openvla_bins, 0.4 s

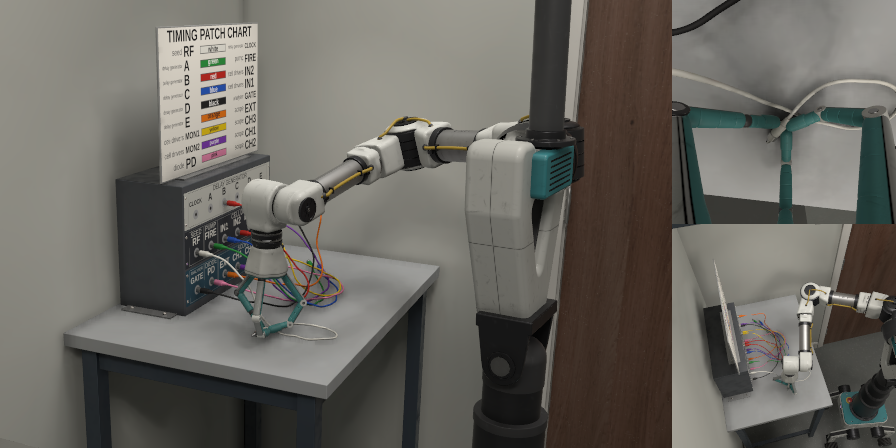R -138 236 1708, -2 97 26, 75 19 -64, 7, tips 0 -12 167, 6 6 165, -6 7 166. Base. Camera 656, 2 -97 -26

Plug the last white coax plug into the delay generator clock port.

128 128 128 128 128 128 9 128 121 132 131 133 130 124 134 132 128 128 128
